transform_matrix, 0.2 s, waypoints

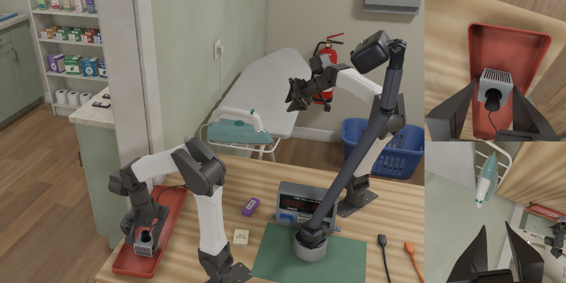R 397 -290 257, 68 49 -54, -73 50 -47, 40. L 298 413 47, 3 -12 -99, 80 60 -5, 75. Camera -627 822 993, 69 -51 -51, -60 -80 -2
right matrix: -0.038 -0.731 0.681 0.397 -0.712 0.498 0.495 -0.290 -0.701 -0.467 -0.540 0.257; gripper: 0.040
left matrix: -0.606 0.795 0.025 0.298 0.788 0.604 -0.121 0.413 -0.111 -0.053 -0.992 0.047; gripper: 0.075

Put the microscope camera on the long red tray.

right matrix: -0.029 -0.734 0.679 0.397 -0.714 0.490 0.499 -0.290 -0.699 -0.471 -0.538 0.256
left matrix: -0.602 0.798 0.035 0.298 0.791 0.601 -0.117 0.413 -0.115 -0.043 -0.992 0.071
